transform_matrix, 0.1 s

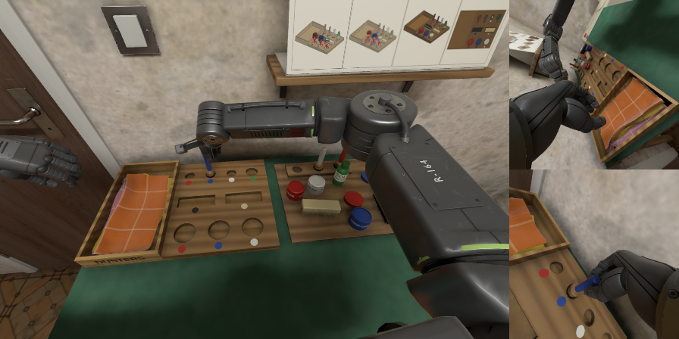R 585 30 892, 0 0 -100, 97 24 0, 7, tips 12 29 105, 18 52 106, 3 44 104, -10 43 102, -23 44 92. L 455 300 1002, 28 -2 -96, 9 100 1, 19, tips 16 -28 105, 18 -60 105, 3 -60 105, -10 -61 102, -23 -62 92. Base. Head -12 46. Camera 133 -14 1298, 68 -14 -72, -20 -98 0
right matrix: -0.243 0.970 0.002 0.585 0.970 0.243 -0.003 0.030 -0.004 0.001 -1.000 0.892; gripper: 0.007; thumb: 0.012 0.029 0.105; index: 0.018 0.052 0.106; middle: 0.003 0.044 0.104; ring: -0.010 0.043 0.102; little: -0.023 0.044 0.092
left matrix: -0.956 0.091 0.279 0.455 0.089 0.996 -0.020 0.300 -0.280 0.006 -0.960 1.002; gripper: 0.019; thumb: 0.016 -0.028 0.105; index: 0.018 -0.060 0.105; middle: 0.003 -0.060 0.105; ring: -0.010 -0.061 0.102; little: -0.023 -0.062 0.092
base: 0.000 0.000 0.000
head: -0.202 0.801

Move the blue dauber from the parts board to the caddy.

right matrix: -0.244 0.970 0.002 0.585 0.970 0.244 -0.002 0.030 -0.003 0.002 -1.000 0.887; gripper: 0.000; thumb: 0.014 0.037 0.103; index: 0.017 0.045 0.104; little: -0.023 0.045 0.092
left matrix: -0.956 0.091 0.279 0.455 0.089 0.996 -0.019 0.300 -0.280 0.006 -0.960 1.002; gripper: 0.018; index: 0.018 -0.060 0.106
